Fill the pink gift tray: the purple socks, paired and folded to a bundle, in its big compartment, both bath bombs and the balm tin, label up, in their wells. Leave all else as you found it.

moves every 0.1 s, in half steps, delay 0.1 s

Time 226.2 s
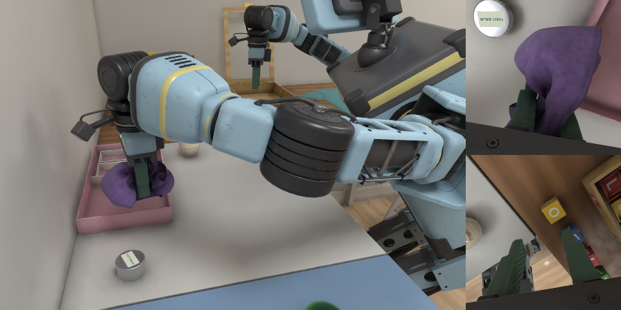C526 R518574543500600500520500598040e575543593 L448585395500600500465500594014e506543355

B526492459
L502498499 B516495475
hold
R503498497500500500500
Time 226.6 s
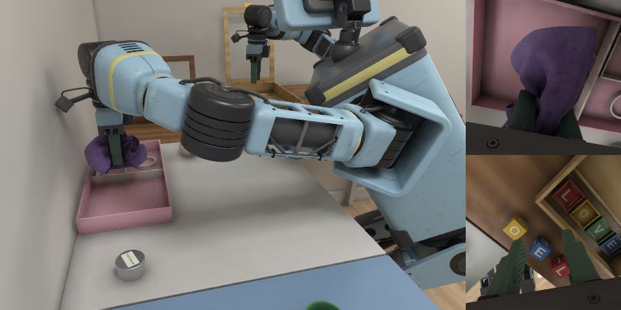C526 R519574558500600500531500595040e580543600 L434586419500600500475500597014e491543369

hold
hold
hold
hold
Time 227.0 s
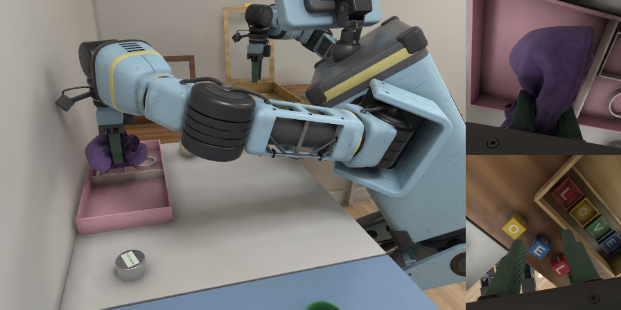C526 R520574558500600500531500595040e580543600 L435585418500600500475500597014e492543368

hold
L503516497
L506536493
L509552490
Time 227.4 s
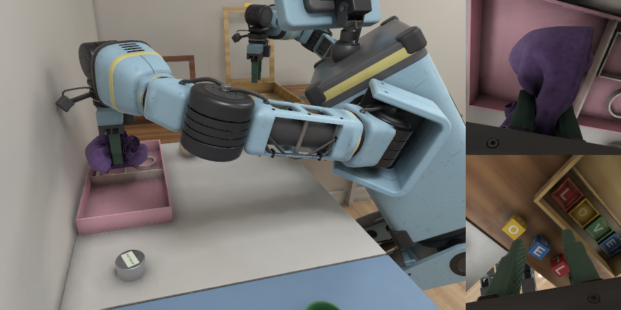C526 R520574558500600500531500595040e580543600 L435588418500600500475500597014e492545367

L511560491
L510560495
L505552495
L503540497
